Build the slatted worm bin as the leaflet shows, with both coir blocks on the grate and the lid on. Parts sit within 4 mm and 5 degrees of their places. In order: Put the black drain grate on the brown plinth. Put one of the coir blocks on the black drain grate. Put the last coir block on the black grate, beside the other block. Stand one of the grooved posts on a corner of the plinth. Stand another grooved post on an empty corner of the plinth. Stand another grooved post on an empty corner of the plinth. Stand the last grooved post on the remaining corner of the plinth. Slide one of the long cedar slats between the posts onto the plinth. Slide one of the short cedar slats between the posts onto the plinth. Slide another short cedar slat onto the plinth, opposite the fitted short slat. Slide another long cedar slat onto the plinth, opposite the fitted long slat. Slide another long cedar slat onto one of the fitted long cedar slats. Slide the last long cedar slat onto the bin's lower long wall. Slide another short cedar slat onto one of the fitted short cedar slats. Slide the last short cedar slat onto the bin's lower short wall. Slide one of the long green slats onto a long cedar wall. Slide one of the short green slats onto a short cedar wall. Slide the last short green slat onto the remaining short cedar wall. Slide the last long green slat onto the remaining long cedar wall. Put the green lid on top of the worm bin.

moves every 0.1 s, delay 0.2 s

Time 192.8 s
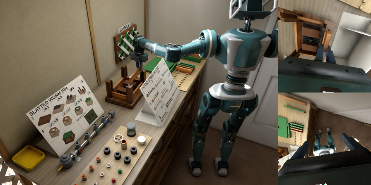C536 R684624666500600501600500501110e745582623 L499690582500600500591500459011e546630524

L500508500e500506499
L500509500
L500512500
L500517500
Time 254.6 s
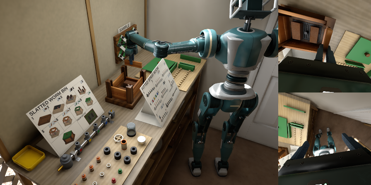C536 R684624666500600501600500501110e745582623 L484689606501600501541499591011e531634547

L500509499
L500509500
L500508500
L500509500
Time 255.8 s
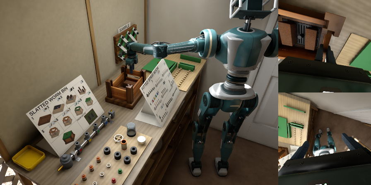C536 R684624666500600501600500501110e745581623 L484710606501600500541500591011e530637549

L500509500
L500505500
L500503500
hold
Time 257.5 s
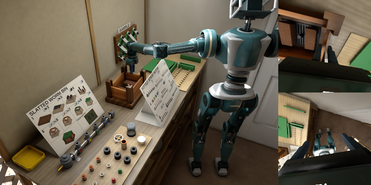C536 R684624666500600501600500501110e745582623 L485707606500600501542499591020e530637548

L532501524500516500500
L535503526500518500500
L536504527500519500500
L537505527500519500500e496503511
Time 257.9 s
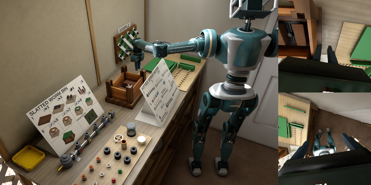C536 R684624666500600501600500501110e745581623 L497706615501600500560499580020e530636549

L536505527500518499500e495505515
L536505527500518499500e495503517
L536505527500518500500e494503520
L536504526500518500500
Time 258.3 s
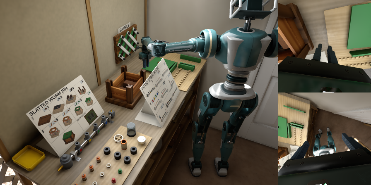C536 R684624666500600501600500501110e745582623 L513708627501600500580499560020e528637554

L536504527500519499500
L535505526500518499500
L536504527501518500500
L536504527501518500500
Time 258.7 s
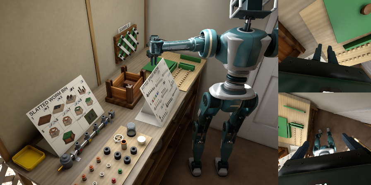C536 R684624666500600501600500501110e745581623 L529710639501600499594499535020e526638564

L536504526500518500500
L536504526500518500500
L536504527500519500500
L536505527500518499500
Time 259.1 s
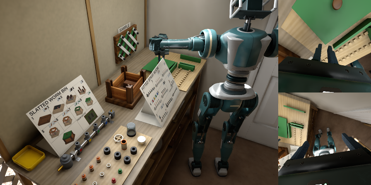C536 R684624666500600501600500501110e745581623 L545712650501600499600499508020e525639578

L535505526500518499500
L536504526500518500500
L536504526500518500500
L534506525501517500500e514501537
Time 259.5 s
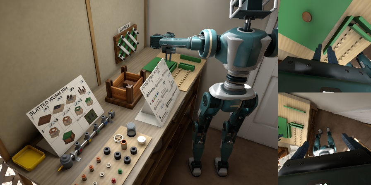C536 R684624666500600501600500501110e745581623 L560714662501600499598499479020e527642595

L529509522501515500500e513502530
L521509516501511500500
L511510508500505500500
L504509503500502500500
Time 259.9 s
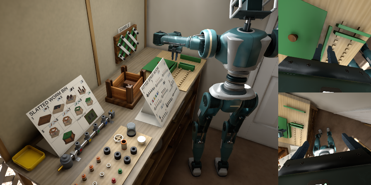C536 R684624666500600501600500501110e745582623 L574717672501600499590499456020e533643611

L501510501
L500510500
L500509500
L499507500
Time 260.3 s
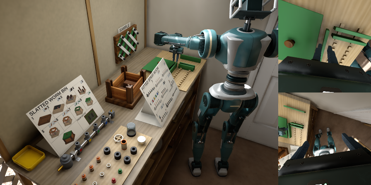C536 R684624666500600501600500501110e745582623 L576722674500600499588499453020e535645615

L499504500
L500502500
hold
hold
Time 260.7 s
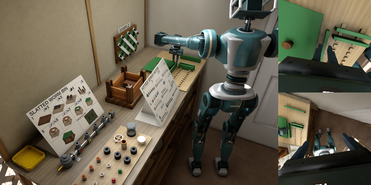C536 R684624666500600501600500501110e745582623 L576724674501600499589499454020e535646615

hold
L500504499
L500508499
L500513500
L500517500
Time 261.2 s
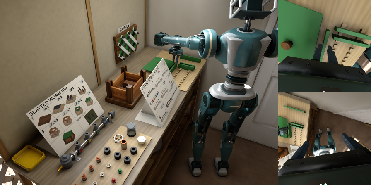C536 R684624666500600501600500501110e745582623 L576725674501600499589499454020e535647615

L500517500
L500515500
L500510500
L500506500
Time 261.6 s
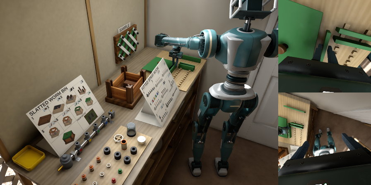C536 R684624666500600501600500501110e745582623 L576732674501600499589499454020e536649616

L500503500
hold
hold
L500499500500500499480
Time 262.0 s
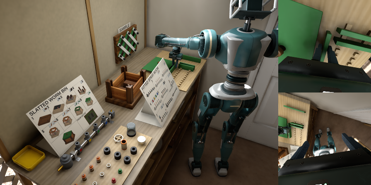C536 R684624666500600501600500501110e745582623 L576735674501600499589499454020e537650617

hold
L500500500
hold
hold
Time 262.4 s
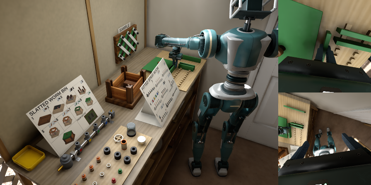C536 R684624666500600501600500501110e745582623 L576735674501600499589498454011e537650617

hold
L500490500
L500478500
L499466500
L496460498
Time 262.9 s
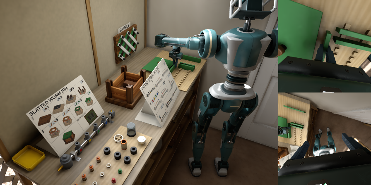C536 R684624666500600501600500501110e745582623 L576732674501600499589498454011e536650616

L489463492
L479470486
L469475480
L463477476500499500500
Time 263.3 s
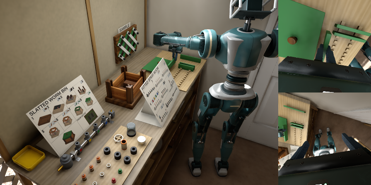C536 R684624666500600501600500501110e745582623 L573716671501600500588499453011e533645611

L461478474
L460478474
L460477474499499500500
L460477474
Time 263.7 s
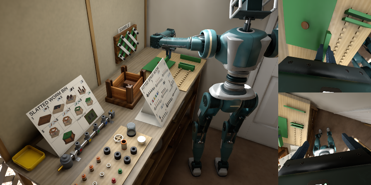C536 R684624666500600501600500501110e745582623 L556706661501600500589499454011e527641594

L460478474
L460478474
L459477474500499501500
Re500499500 L460478474e502502472
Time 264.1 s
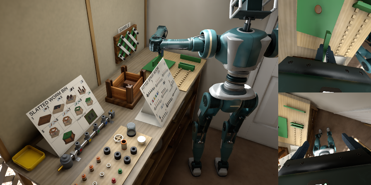C536 R684624666500600501600500501110e745582623 L539696649502600500589499455011e525639577

L459481474e503504475
L459486473499499500500
L457490472
L456493472
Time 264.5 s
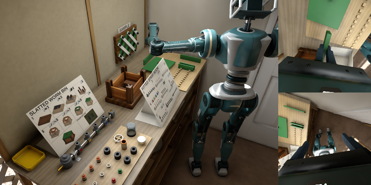C536 R684624666500600501600500501110e745582623 L521687638501600500590499456011e526639564

L456494472500499501500
L456494471e504503489
L456494471
L456495471500499500500
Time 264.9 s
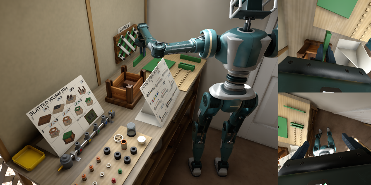C536 R684624666500600501600500501110e745582623 L502683625501600500590499457011e528639556

L456495472
L455494472500499501500
L456494472e498499508
L458495473499499501500e496500513
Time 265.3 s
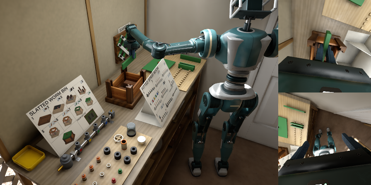C536 R684624666500600501600500501110e745582623 L482681612501600501591499458011e528639554

L463499476
L472503483
L483506490
L492507496
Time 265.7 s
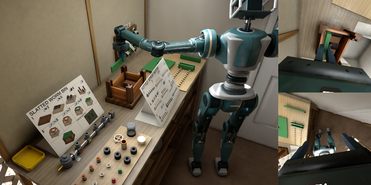C536 R684624666500600501600500501110e745582623 L466680601501600501591499459011e527638559

L497508500500500501500
L499509500
L500509500
L500508500
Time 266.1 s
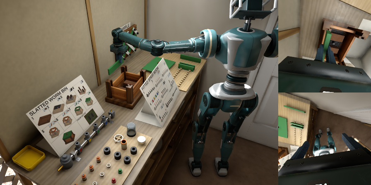C536 R684624666500600501600500501110e745582623 L462683599500600500591500459011e526638561

L500505500
L500503500
hold
hold
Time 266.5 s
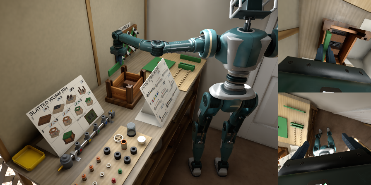C536 R684624666500600501600500501110e745582623 L462686599500600500591500459011e527638561

hold
L500504500
L500507500500499500500
L500507500
L500506500
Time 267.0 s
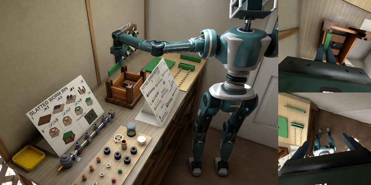C536 R684624666500600501600500501110e745582623 L462687599500600500591500459011e527638561

L500507500
L500509500
L500509500
L500508500
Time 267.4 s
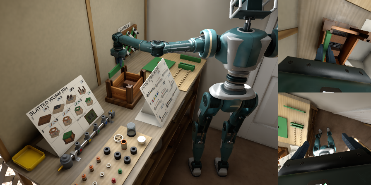C536 R684624666500600501600500501110e745582623 L462690599500600500591500460011e527639560

L500509500
L500513500
L500518500
L500521500
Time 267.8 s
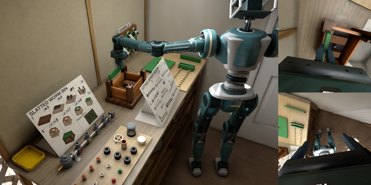C536 R684624666500600501600500501110e745582623 L462694599500600500592500460011e527639560

L500517500
L500511500
L500506500e500504501
L500503500
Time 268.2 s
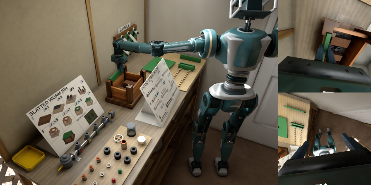C536 R684624666500600501600500501110e745582623 L462703599500600500592500460011e527640561

L500501500
hold
hold
L500501500500500500510
L500501500500500500509
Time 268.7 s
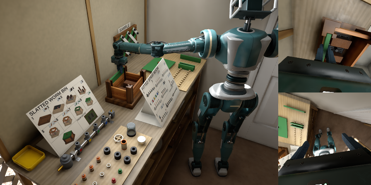C536 R684624666500600501600500501110e745582623 L462704599500600500592500460011e527641561

hold
hold
L500494500
L500484500
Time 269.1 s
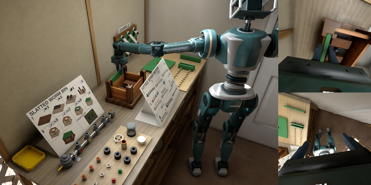C536 R684624666500600501600500501110e745582623 L462705599500600500592500460021e527641561

L501479500
L503479501500499500500
L511485506500496500500
L522492512500493500500
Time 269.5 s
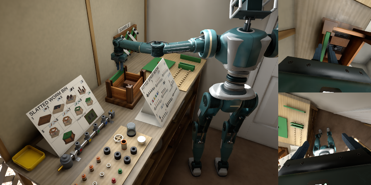C536 R684624666500600501600500501110e745582623 L463698599500600501592500460020e527640560

L532498517500490500500e505503483
L541502521500487499500e506505482
L545505524500486499500e505503486
L546507524500486499500e503502491
